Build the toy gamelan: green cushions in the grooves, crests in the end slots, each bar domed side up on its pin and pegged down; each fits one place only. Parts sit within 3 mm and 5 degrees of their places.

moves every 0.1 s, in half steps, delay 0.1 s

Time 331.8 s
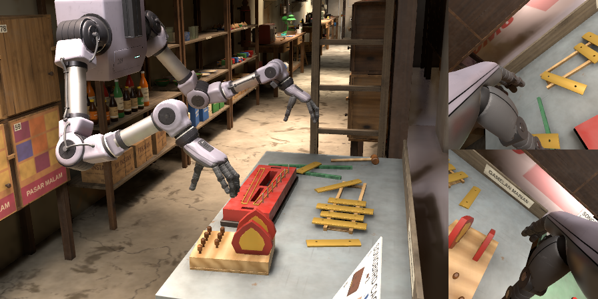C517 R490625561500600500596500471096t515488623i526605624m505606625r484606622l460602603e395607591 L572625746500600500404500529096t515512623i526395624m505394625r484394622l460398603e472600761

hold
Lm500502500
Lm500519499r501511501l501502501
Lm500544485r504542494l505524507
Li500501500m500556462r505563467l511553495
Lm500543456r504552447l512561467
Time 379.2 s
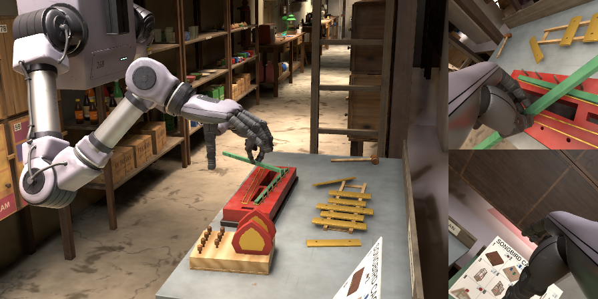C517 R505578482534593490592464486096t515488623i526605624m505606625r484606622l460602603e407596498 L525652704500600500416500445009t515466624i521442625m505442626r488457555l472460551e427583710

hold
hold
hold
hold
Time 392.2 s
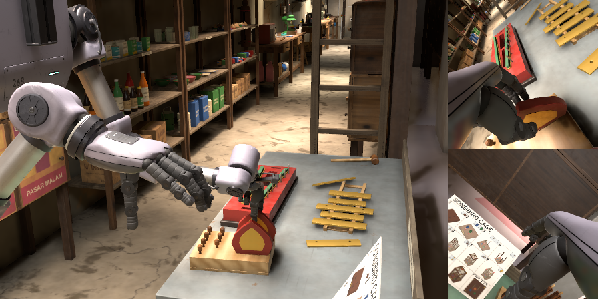C517 R478578417534593490592465486096t515488623i526605624m505606625r484606622l460602603e380596433 L518657590499600500480500402036t515479624i523428625m505427626r489460566l473462559e432603576

hold
Lt500498500i500502500m500503500
Lt500495500i500505500m500506500
hold
Lt500496500i500505500m500506500
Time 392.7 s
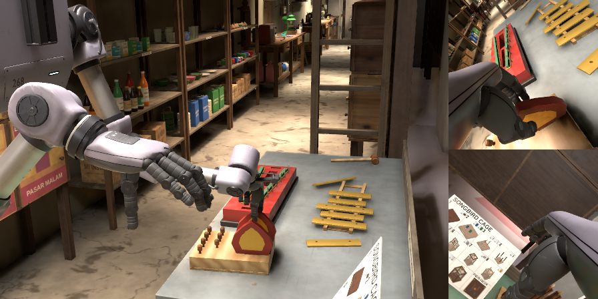C517 R478578417534593490592465486096t515488623i526605624m505606625r484606622l460602603e380596433 L518657590500600500480500402030t515476624i522431625m505431626r489460566l473462559e432603576

Lt500496500i500505500m500506500
Li500505500m500506500
Lt500496500i499505500m500506499
Lt500496500i499505500m500506499
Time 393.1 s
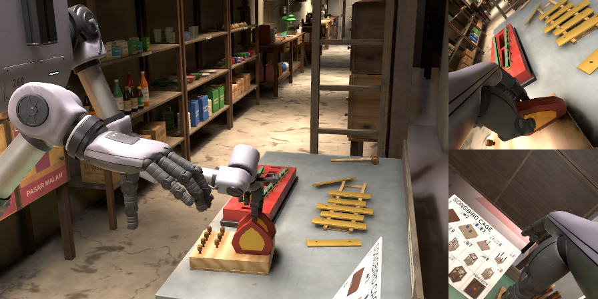C517 R478578417534593490592465486096t515488623i526605624m505606625r484606622l460602603e380596433 L518657590500600500480500402018t515471624i522437625m505439626r489460566l473462559e432603576

Lt500496500i499505500m500506500
Lt500498500i499506500m500501500
Lt500501500i499506500m500499500
Lt500498499i500501499m500502499
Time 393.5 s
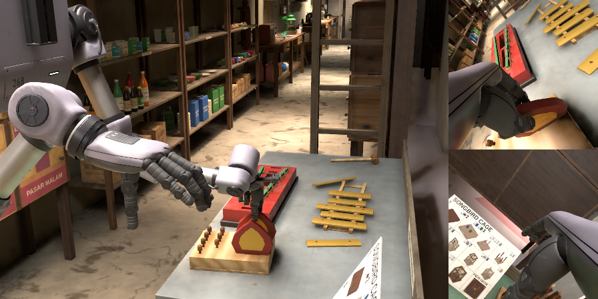C517 R478578417534593490592465486096t515488623i526605624m505606625r484606622l460602603e380596433 L518657590500600500480500402014t515471625i521442626m505441626r489460566l473462559e432603576

Lt501489497i500504498m500506498r500500499l500500499
Lt502480494i499507497m500510496r500500497l500500497
Lt502476492i499511496m500511495
Lt502478493m500511495r500500497
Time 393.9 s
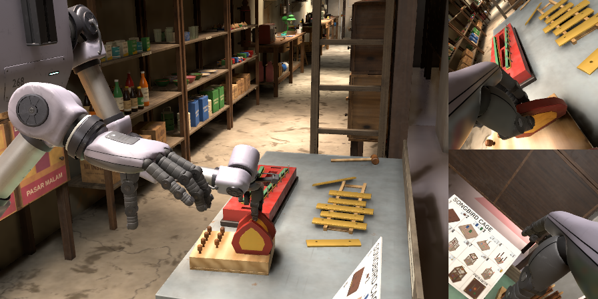C517 R478578417534593490592465486096t515488623i526605624m505606625r484606622l460602603e380596433 L518657590500600500480500402011t515468624i521442626m505443625r489460564l473462557e432603576

Lr500500497l500500498
Ll500500498
Lr500500497l500500498
L500496500r500499497l500499498
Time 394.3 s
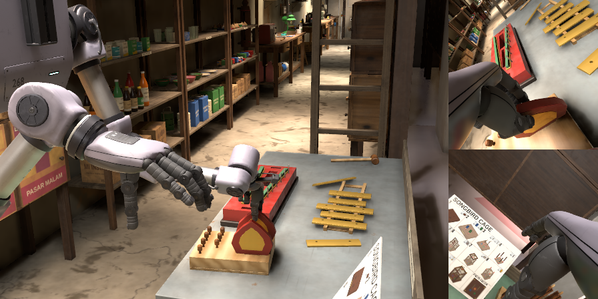C517 R478578417534593490592465486096t515488623i526605624m505606625r484606622l460602603e380596433 L518657590500600500480500402011t515468624i521442625m505443625r489460560l473462555e432603576

L500480500
L500464500r500499497l500499498
L500452500
L500444500
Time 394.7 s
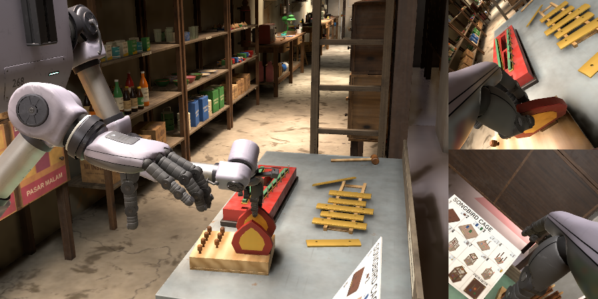C517 R478578417534593490592465486096t515488623i526605624m505606625r484606622l460602603e380596433 L518652590500600500480500402011t515468624i521442625m505443625r488459557l473461553e432604576

L501426506r500499499l500499499
L503414514500504500500
L504424524500508500500
L503446528500508502500
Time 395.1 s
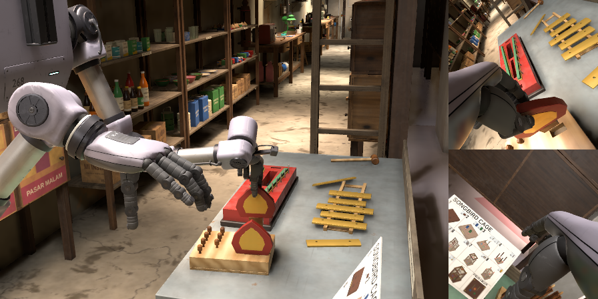C517 R478578417534593490592464486096t515488623i526605624m505606625r484606622l460602603e380596433 L519635592500600500477500403011t515468624i521442625m505443626r488458556l472460552e433603578

L502472520500506502500
hold
L500498500
hold
